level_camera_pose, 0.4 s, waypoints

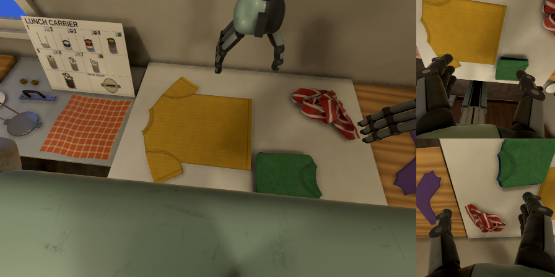R 457 390 201, 0 100 0, -100 0 10, 126, tips 0 -75 145, 23 74 147, 0 74 147, -23 74 147. L 92 313 351, 0 100 0, 100 0 -8, 118, tips 0 69 145, 23 -67 147, 0 -67 147, -23 -67 147. Base. Head 6 64. Camera 1489, 0 90 43, 100 0 0
R614597300500600500400500510126t500500500i500500500m500500500r500500500 L523578338500600500600500492118t500500500i500500500m500500500r500500500 B500500500 E500500

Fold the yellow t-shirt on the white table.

L512583332500600500600500498090t500489500i500517500m500517500r500517500
